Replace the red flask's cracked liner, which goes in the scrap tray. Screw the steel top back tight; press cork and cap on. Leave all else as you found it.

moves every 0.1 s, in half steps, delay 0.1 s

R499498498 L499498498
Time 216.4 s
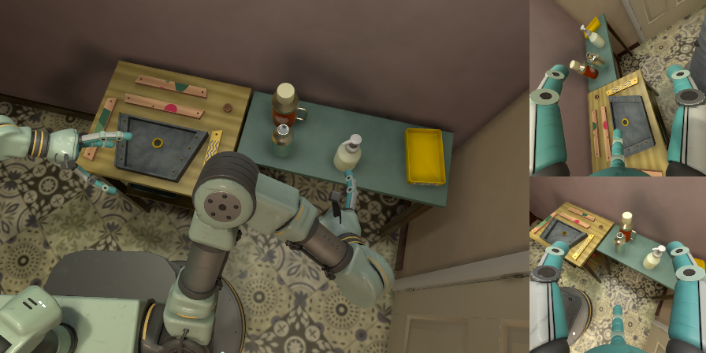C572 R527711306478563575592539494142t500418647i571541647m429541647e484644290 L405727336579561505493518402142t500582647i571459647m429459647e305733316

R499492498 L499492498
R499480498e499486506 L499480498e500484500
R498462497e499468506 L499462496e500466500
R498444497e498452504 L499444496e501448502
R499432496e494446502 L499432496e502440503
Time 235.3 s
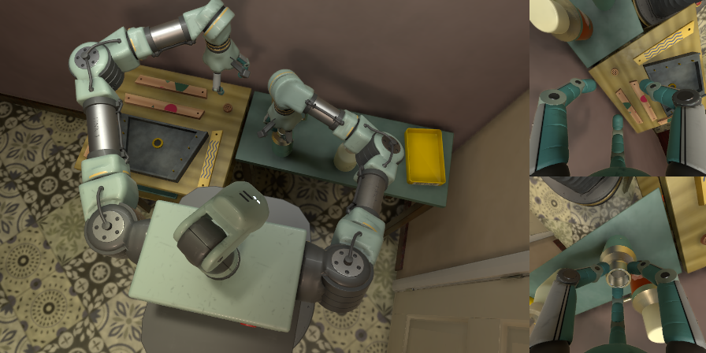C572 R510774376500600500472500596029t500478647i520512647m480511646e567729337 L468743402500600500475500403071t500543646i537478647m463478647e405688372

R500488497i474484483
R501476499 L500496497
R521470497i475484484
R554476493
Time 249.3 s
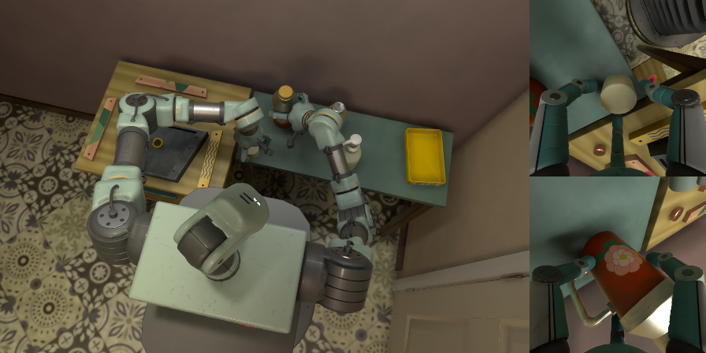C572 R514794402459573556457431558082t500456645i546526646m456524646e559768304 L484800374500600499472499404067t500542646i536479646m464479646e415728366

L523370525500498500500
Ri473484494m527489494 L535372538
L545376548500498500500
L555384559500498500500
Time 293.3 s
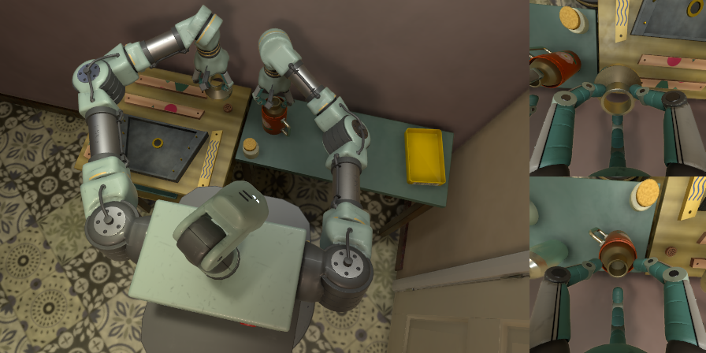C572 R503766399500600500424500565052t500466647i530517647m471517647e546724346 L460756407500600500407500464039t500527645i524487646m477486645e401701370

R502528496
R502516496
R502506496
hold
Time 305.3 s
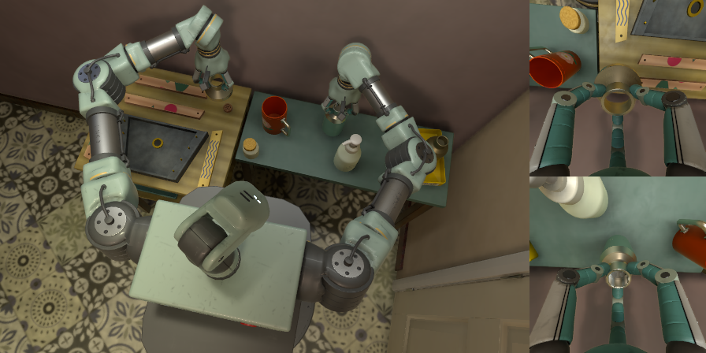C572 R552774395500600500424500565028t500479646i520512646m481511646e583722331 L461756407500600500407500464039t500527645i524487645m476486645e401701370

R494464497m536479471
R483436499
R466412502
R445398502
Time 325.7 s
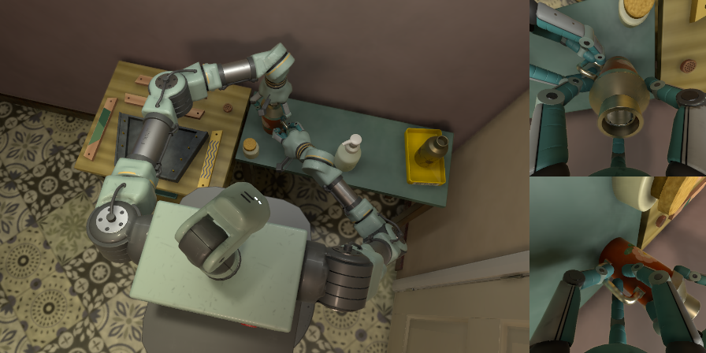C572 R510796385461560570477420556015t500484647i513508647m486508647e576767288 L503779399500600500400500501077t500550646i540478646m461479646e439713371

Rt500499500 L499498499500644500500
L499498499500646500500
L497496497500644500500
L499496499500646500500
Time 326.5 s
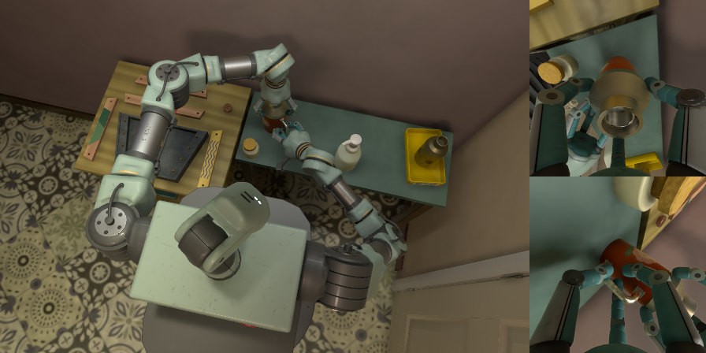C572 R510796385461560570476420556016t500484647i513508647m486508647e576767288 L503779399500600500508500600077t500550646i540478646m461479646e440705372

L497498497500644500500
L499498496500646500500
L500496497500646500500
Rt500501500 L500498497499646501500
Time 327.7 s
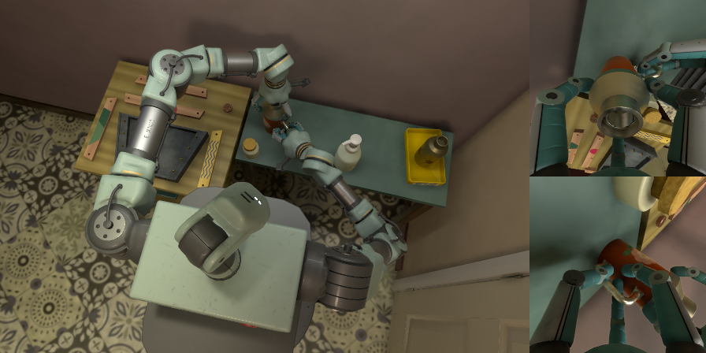C572 R510796385461560570477420556015t500484647i513508647m486508647e576767288 L503780399500600500555500416077t500550646i540478646m461479646e442696373

L497498497500614500500
L499498499500582500500
L499498499500548500500
Rt500499500
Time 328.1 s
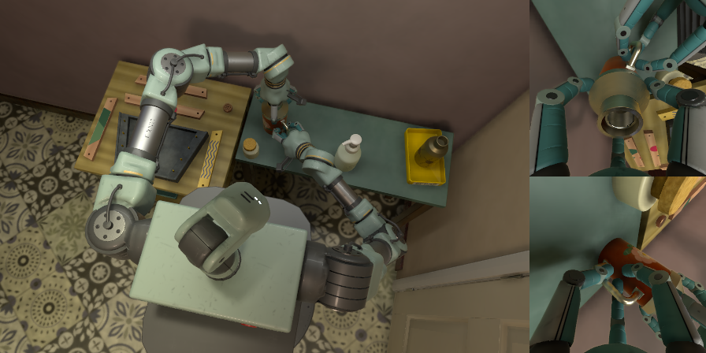C572 R510796385461560570476420556015t500484647i513508647m486508647e576767288 L503780399500600500486500401077t500550646i540478646m461479646e443694373

hold
hold
hold
L497498497500498500500t500477496i467518489m533516489
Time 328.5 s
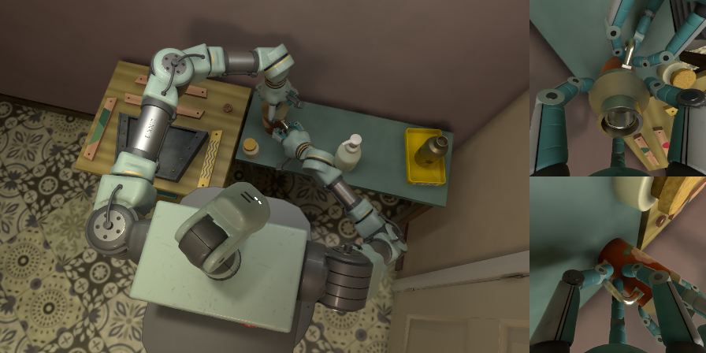C572 R510796385461560570477420556016t500484647i513508647m486508647e576767288 L503780399500600500481500402077t500550646i540478646m461479646e443694373

Lt500492499i488506498m512506498
Lt500501500i501500500m499500500
Lt500502500i501499500m498499500
Lt500503500i502499500m498499500
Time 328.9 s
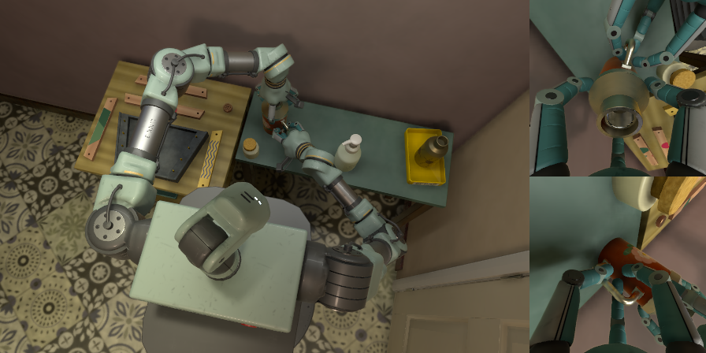C572 R510796385461560570476420556016t500484647i513508647m486508647e576767288 L503780399500600499482499402080t500551646i541477646m460478646e443694373

Rt500501500 L497498497500496500500t500504500i503499500m497499500
L497498497500474500500t500511500i511493500m487492500
L499496499500448500500t500509500i512493500
L499496499500412500500i508494500m491494500
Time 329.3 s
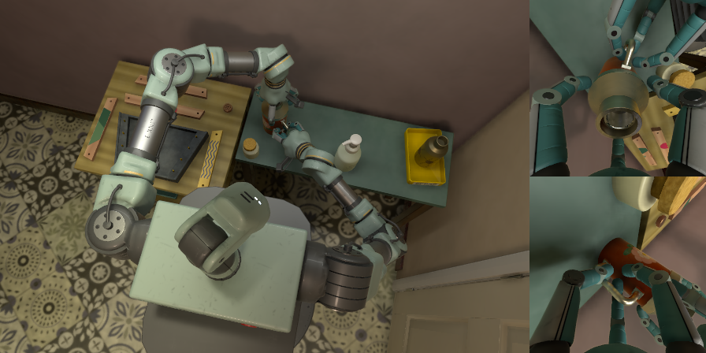C572 R510796385461560570476420556015t500484647i513508647m486508647e576767288 L503780399500600499486499401091t500557646i546474646m455475646e443695373

L499496499501384501500i503498500
L497496497501366501500
L499496496500360500500
L499496496501356499500
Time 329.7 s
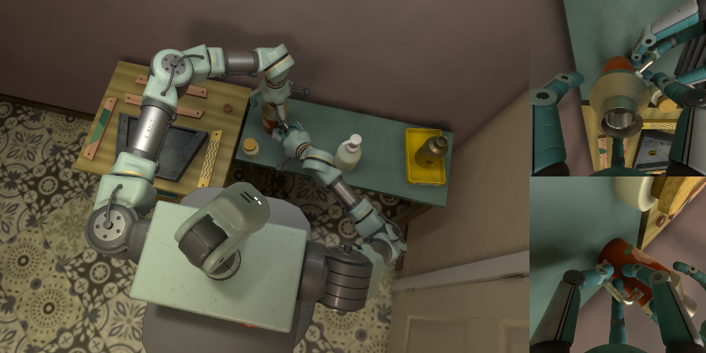C572 R510796385461560570476420556015t500484647i513508647m486508647e576767288 L503780399500600500542500409108t500562646i554469646m446470646e443696373

L497498497501356499500e492524500
Rt500499500 L499496499500354500500
L499498499500356500500
L499496499500356500500
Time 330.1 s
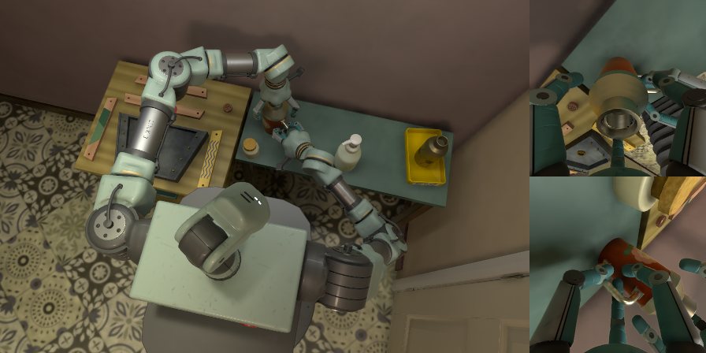C572 R510796385461560570476420556015t500484647i513508647m486508647e576767288 L503780399500600500595500469108t500562646i554469646m446469646e441698373

L497498497500356500500
L497496497500354500500
L497496497500354500500
Rt500501500 L499496496500356500500
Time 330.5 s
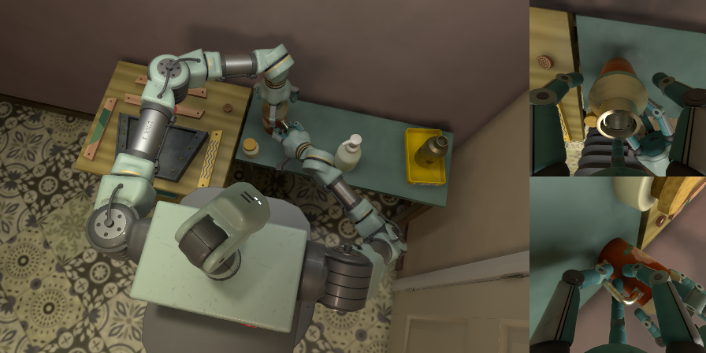C572 R510796385461560570476420556016t500484647i513508647m486508647e576767289 L503780399500600500587500549108t500562646i554469646m446469646e441701373

L500496497500356500500
L500496497500356500500
L499498499500356500500
L497498497500356500500e502530496
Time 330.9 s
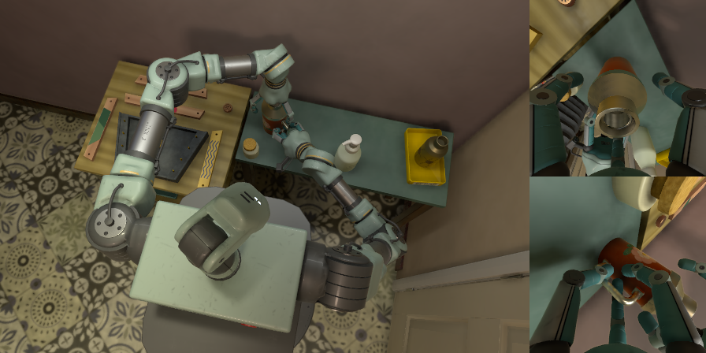C572 R510796385461560570476420556015t500484647i513508647m486508647e576767289 L504779399500600500524500597108t500562646i554469646m446469646e440704372

L497498497500354500500
L497498497500354500500
Rt500499500 L497496497500354500500
L499496496500356500500
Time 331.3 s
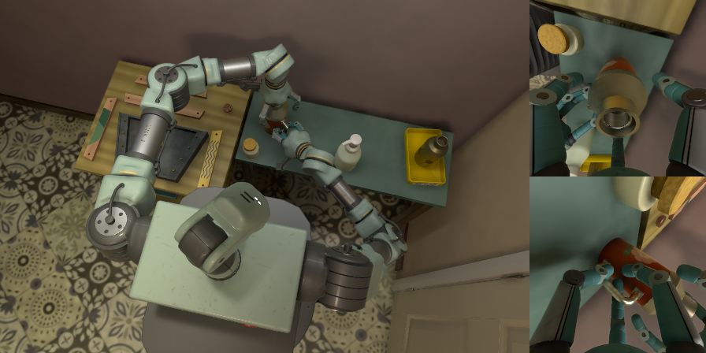C572 R510796385461560570476420556015t500484647i513508647m486508647e576767289 L503779399500600500436500577108t500562646i554469646m446469646e439709372

L500496497500356500500
L500498497500356500500
L499498499500360500500
Rt500501500 L497496497500376500500
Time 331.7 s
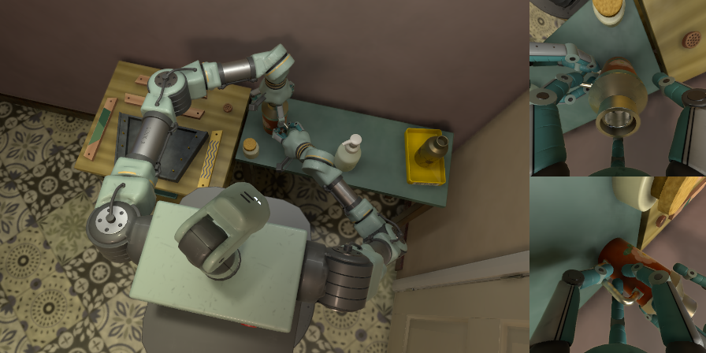C572 R510796385461560570476420556016t500483647i513508647m486508647e576767289 L504779398500600500401500515108t500562646i554469646m446469646e439713371

L497496497500400500500
L497496497500436500500
hold
hold
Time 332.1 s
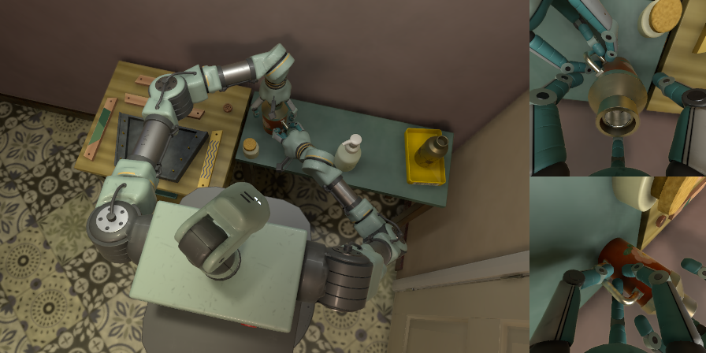C572 R510796385461560570476420556015t500484647i513508647m486508647e576767289 L503779398500600500412500453108t500562646i554469646m446469646e439716370

hold
hold
Lt500493500i496502500m504502500
Lt500485500i489506500m511506500
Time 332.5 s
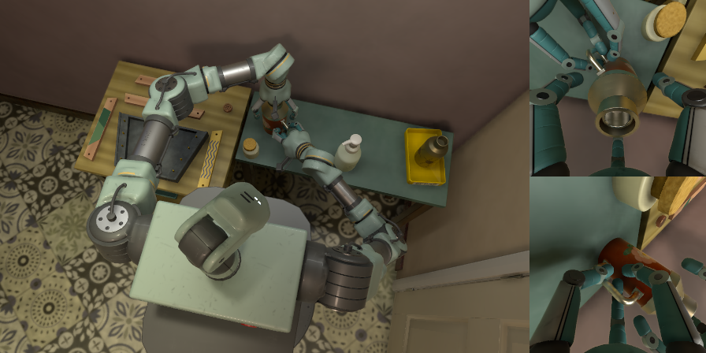C572 R510796385461560570476420556015t500484647i513508647m486508647e576767289 L503779398500600500413500451108t500562646i554469646m446469646e439716370

Li489506500m511506500
Lt500493500i489506500m511506500
Li489506500m511506500
Lt500508500i499500500m501500500
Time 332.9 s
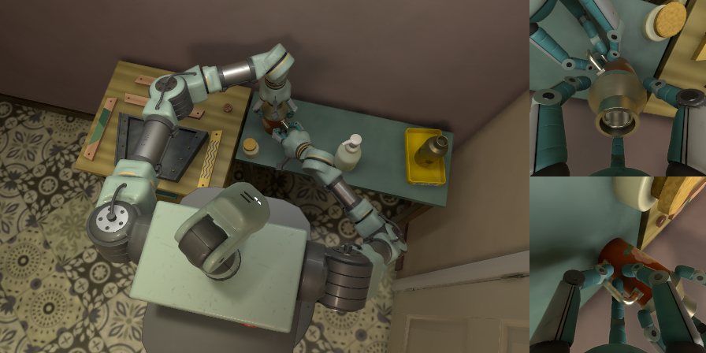C572 R510796385461560570476420556015t500484647i513508647m486508647e576767289 L503779398500600500413500451083t500549646i543475646m457475646e439716370

Lt500495500i485509497m516508497
Lt500480497i468518490m532518490
Lt500468493i457524481m543524481
Rt500499500 Lm543522481
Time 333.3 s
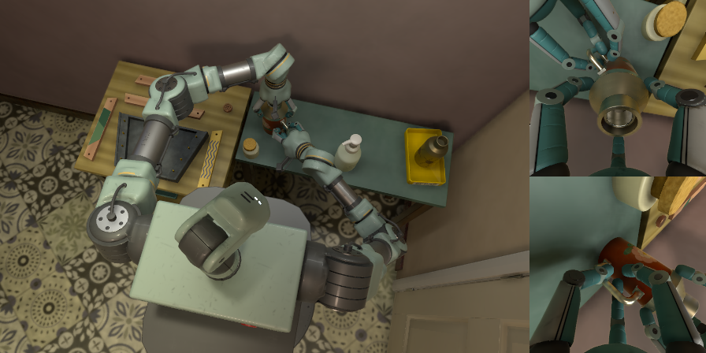C572 R510796385461560570476420556015t500484647i513508647m486508647e576767289 L503779398500600500413500451079t500549646i541478646m459479646e439716370

L499498499500504500500m543521481
L499498499500524500500
L499498499500550500500
L497498497500584500500m543520482
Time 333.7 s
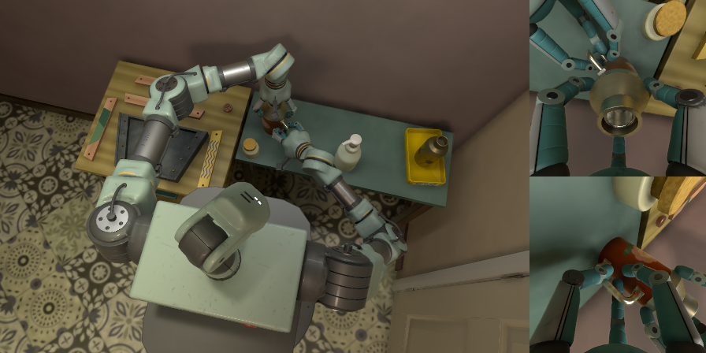C572 R510796385461560570476420556016t500484647i513508647m486508647e576767289 L504779398500600500411500454078t500548646i540478646m459479646e439716370

L497498497500610500500e503486503
L497498497500626500500
L499498499501634499500
L499500499501636499500
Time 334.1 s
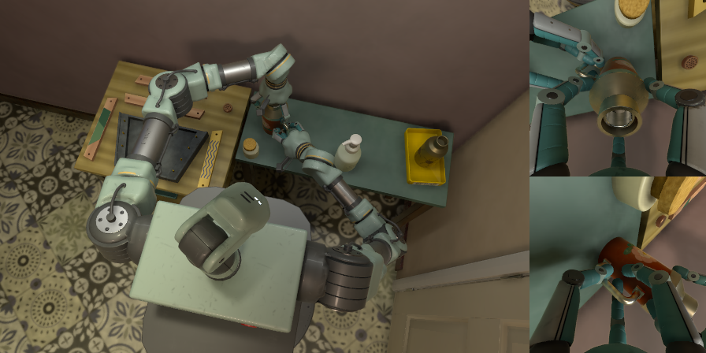C572 R510796385461560570477420556016t500484647i513508647m486508647e576767288 L504779398500600500400500507078t500548646i540478646m459479646e439713371

L499500499500638500500
Rt500501500 L499500499500638500500
L499500499500638500500
L499500499499636499500
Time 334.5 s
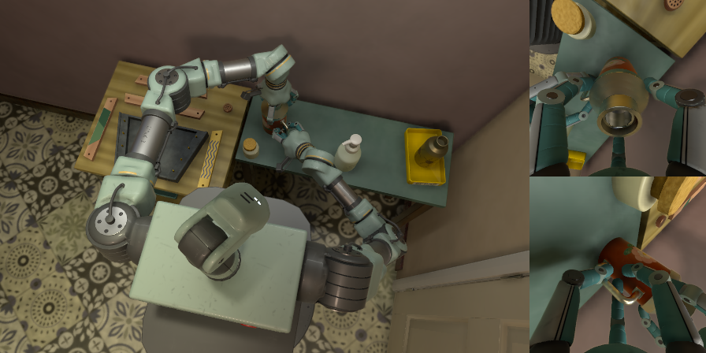C572 R510796385461560570476420556016t500484647i513508647m486508647e576767288 L504780398499600500434500575078t500548646i541479646m459479646e440709372

L499500499499636499500
L499502499500636500500i457521481m543519481
L499502499500638500500
L499502496500638500500
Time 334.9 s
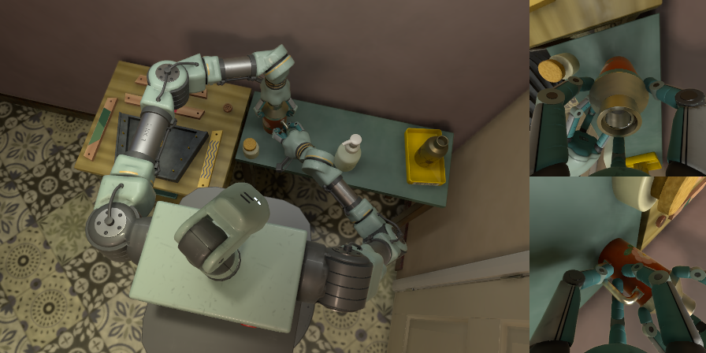C572 R510796385461560570476420556015t500484647i513508647m486508647e576767289 L503780399500600500506500600077t500548646i541478646m459479646e440705372

L499502496500638500500
L499502496500636500500
L499502496500634500500
Rt500499500 L499504496499624501500
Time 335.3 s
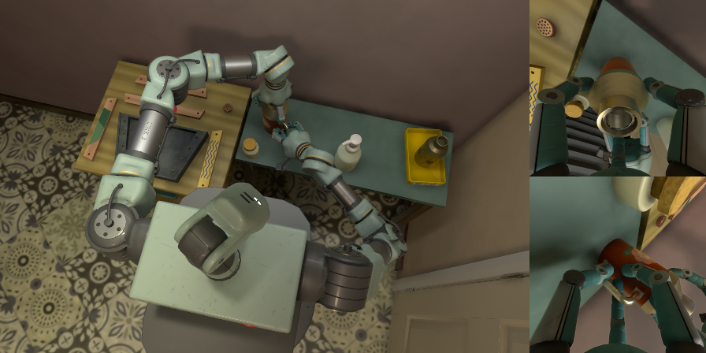C572 R510796385461560570476420556015t500484647i513508647m486508647e576767289 L503780399500600501575500567077t500548646i541478646m459479646e440701373

L499504496499610501500
L499504496499590501500
L499502496500572500500
L499502496500558500500
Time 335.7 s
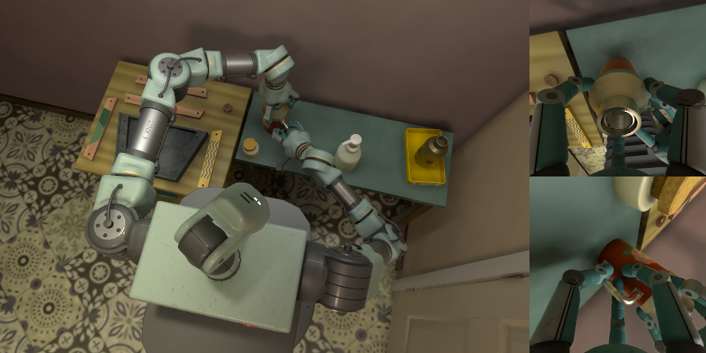C572 R510796385461560570476420556016t500484647i513508647m486508647e576767289 L503780399500600500600500508077t500548646i541478646m459479646e441699373

L499502496499548501500
L499504496499542501500
Rt500501500 L499504496500538500500
L499504496500538500500
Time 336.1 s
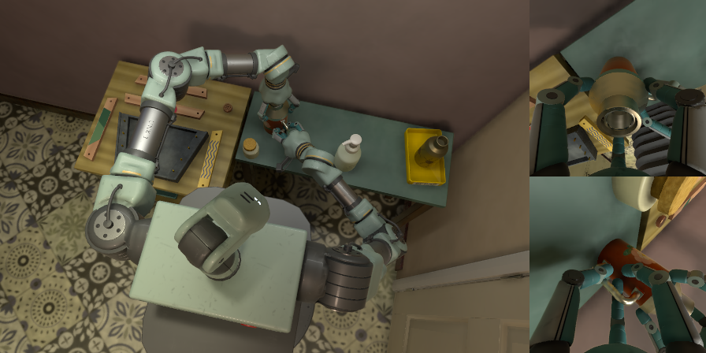C572 R510796385461560570476420556016t500483647i513508647m486508647e576767289 L504780399500600500597500477077t500548646i541478646m459479646e442698373

L497504494500536500500
L497502494499534501500i457521481m544518481
L497502494499532501500
L496504496499530501500
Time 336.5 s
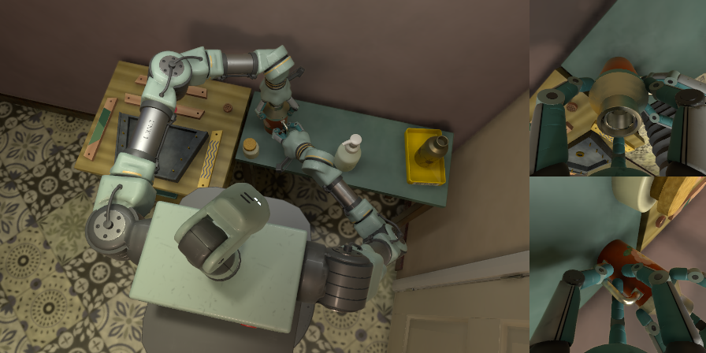C572 R510796385461560569477420556016t500484647i513508647m486508647e576767288 L504780399501600500590500456077t500548646i540478646m459479646e442697373

L496504496500528500500
L496502496500526500500
L496502496500526500500
hold
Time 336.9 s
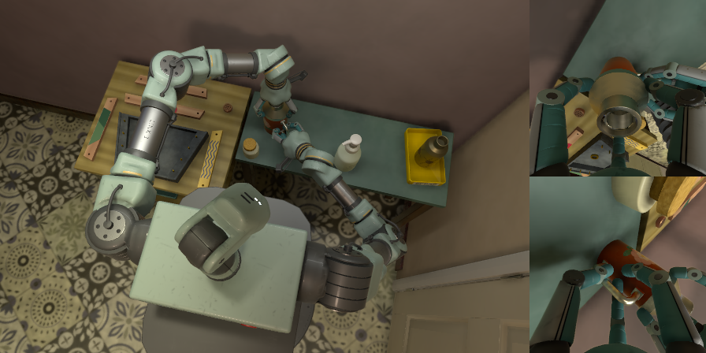C572 R510796385461560569477420556016t500484647i513508647m486508647e576767288 L504780399501600500583500444077t500548646i540478646m459479646e442697373

hold
hold
hold
L495504494500510503500m545517481
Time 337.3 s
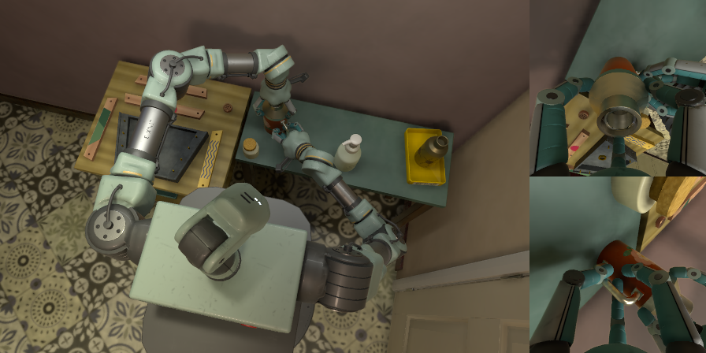C572 R510796385461560569477420556015t500484647i513508647m486508647e576767288 L504780399501600500579499438077t500548646i540477646m459479646e442697373

Rt500501499 L495504494500516503500
L495502494499522501500
L496504496500522500500
L496504496500524500500
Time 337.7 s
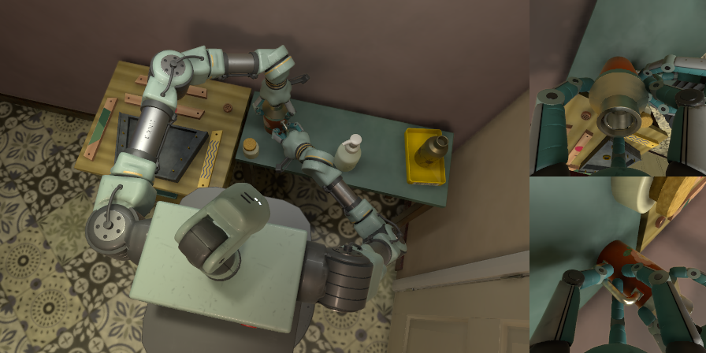C572 R510796385461560569477420556015t500484646i513508647m486508647e576767288 L504780399500600500575500433077t500548646i540477646m459479646e443696373

L495504494500522503500
L493504496500518503500t500472493i458523481m546515481
hold
Rm500501500 L492504494
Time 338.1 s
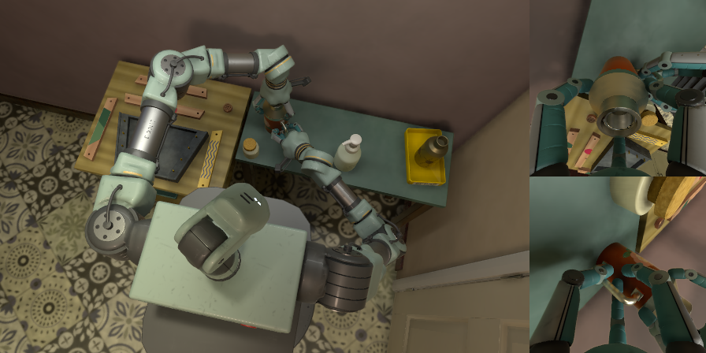C572 R509796384460560569477420556015t500484646i513508647m486507647e575767288 L504780399501600500567500426077t500548646i539476646m458480646e443696373

Rt500500501
hold
Lt500473494i459525482m547513481
Lt500486498i478514494m525510494
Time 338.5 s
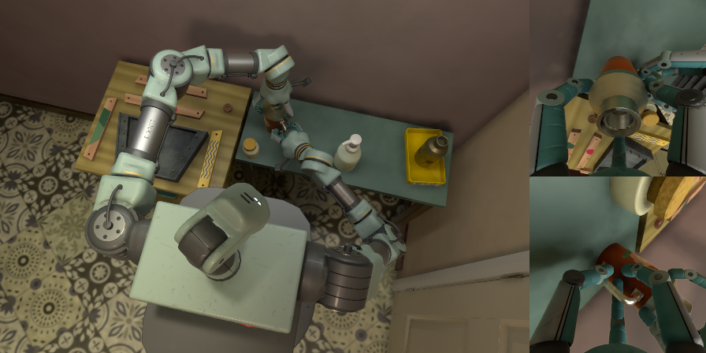C572 R509796384460560569477420556015t500484647i513508647m486508647e575767288 L504780399501600501566500425077t500548646i539476646m459480646e443696373

L492504494497502503500t500499500i499500500m500500501
Lt500501500i501499500m499499500
L495504494t500502500i501500500m498498500
Lt500503500i501500500m497497500
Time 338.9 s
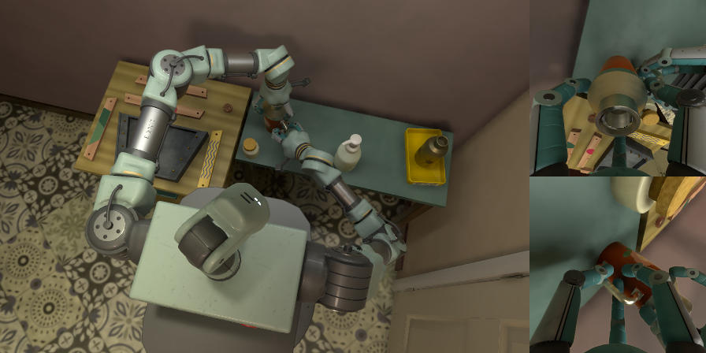C572 R510796385461560570477420556015t500484647i513508647m486508647e576767288 L504780399500600500566500425082t500550646i542473646m458481646e443696373

Lt500507500i506498500m493494500
Rt500500499 L499488496t500509500i509497500m493493500
L497474497500502500500t500505500m495494500
L499446499i503499500e493474501
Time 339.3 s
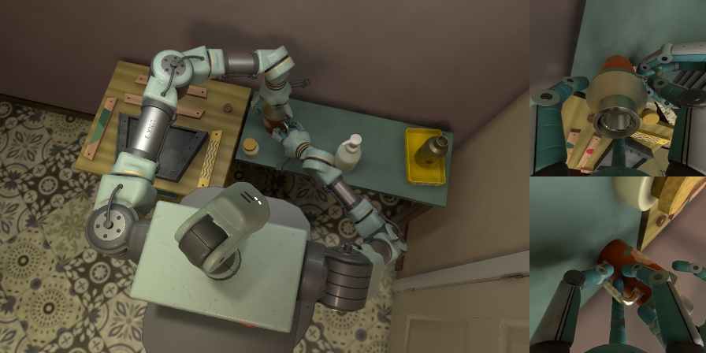C572 R510796385461560570477420556015t500484647i513508647m486508647e576767289 L503781398500600499566500425095t500557646i547471646m452475646e443696373

Re498498504 L499416499m499498500e489454502
L486400483501496499500i500501500
Rt500500501 L463406455500488500500
L439438426500480500500
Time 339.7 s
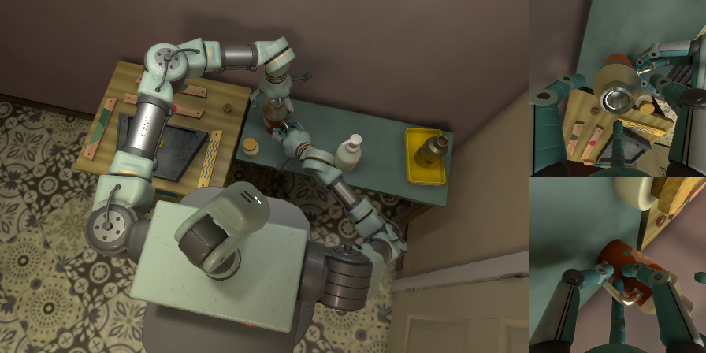C572 R510796385461560570476420556015t500484646i513508647m486508647e576767288 L503770398500600500565500424101t500558646i551470646m450472646e440689373

L423478405500476500500
L420522402500474500500
L425558408500474500500
L440586424499476501500
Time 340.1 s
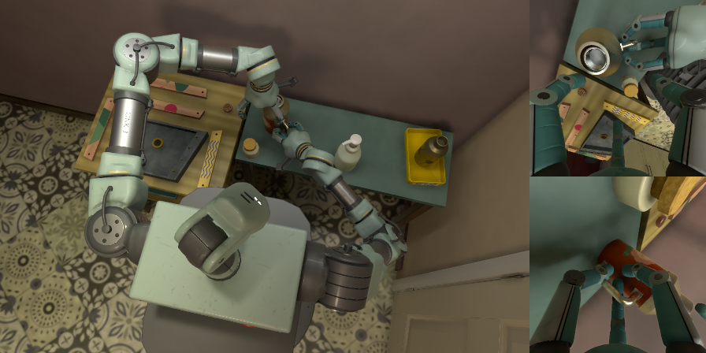C572 R510796385461560570476420556016t500484647i513508647m486508647e576767288 L493764385500600501574500433101t500558646i551471646m450471646e426683374

L455604443499476501500
L473600462499480501500
L485582478500484500500
L492554488
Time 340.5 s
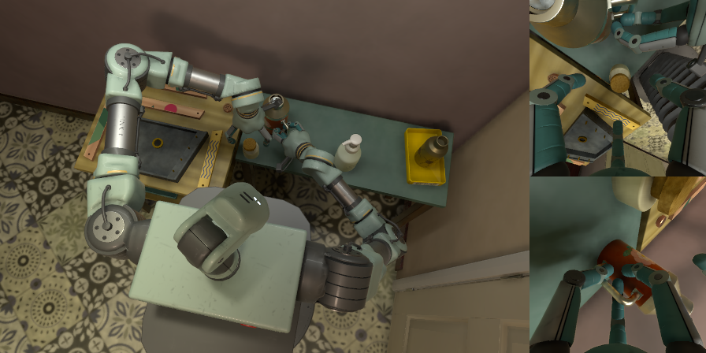C572 R510796385461560570476420556016t500484647i513508647m486508647e576767288 L484779375500600500583500444101t500558646i551471646m450471646e419694374

hold
L497508497500498500500
hold
hold
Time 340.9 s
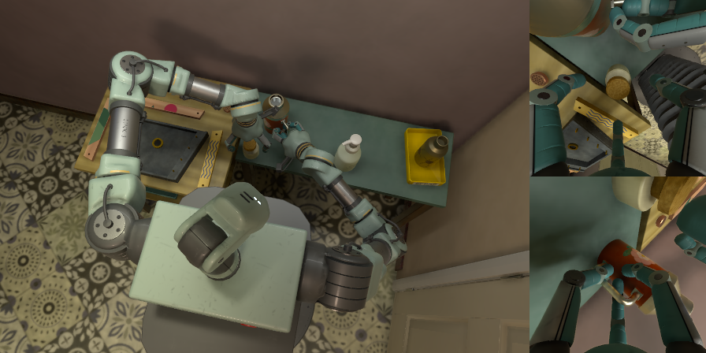C572 R510796385461560570476420556016t500484647i513508647m486508647e576767288 L483786373500600500585500447101t500558646i551471646m450471646e419699374

hold
hold
L501498499
hold
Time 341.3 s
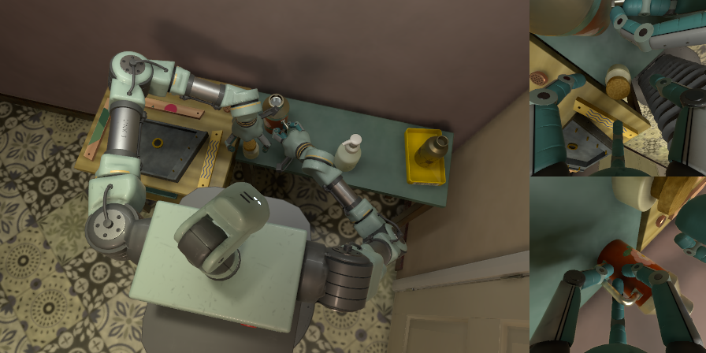C572 R510796385461560570476420556016t500484647i513508647m486508647e576767288 L483786373500600500585500447101t500558646i551471646m450471646e419699374

L501498499
hold
hold
L500504497t500491500i492504500m508504500
